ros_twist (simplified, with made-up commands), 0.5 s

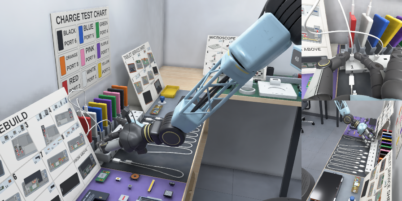R 869 172 71, 87 -31 -38, -32 -95 3, 9, tips 0 -17 175, 30 121 161, 0 16 177, -30 126 156. Base. Camera 640 1054 574, 7 -93 -36, -100 -8 1

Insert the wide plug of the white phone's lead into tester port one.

twist: {linear: {x: 0.005, y: -0.002, z: -0.006}, angular: {x: 0.00, y: 0.00, z: 0.00}}
gripper: {position: 0.000}
thumb: {thumb_x: 0.000, thumb_y: 0.000, thumb_z: 0.000}
index: {index_x: 0.000, index_y: 0.000, index_z: 0.000}
middle: {middle_x: 0.000, middle_y: 0.000, middle_z: 0.000}
ring: {ring_x: 0.000, ring_y: 0.000, ring_z: 0.000}
cmd_vel: {linear: {x: 0.000, y: 0.000}, angular: {z: 0.000}}
